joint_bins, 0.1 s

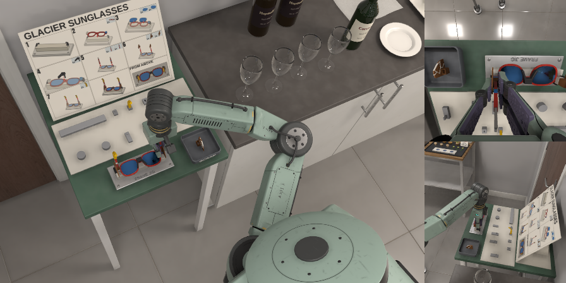R joints 61 108 -75 107 112 -98 60, 675 -32 63, 0 0 -100, 18 98 0, 11. Torso joints 593. Camera 149 319 1372, 31 -34 -89, -61 -79 9

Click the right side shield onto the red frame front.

128 127 127 128 127 128 128 0 128
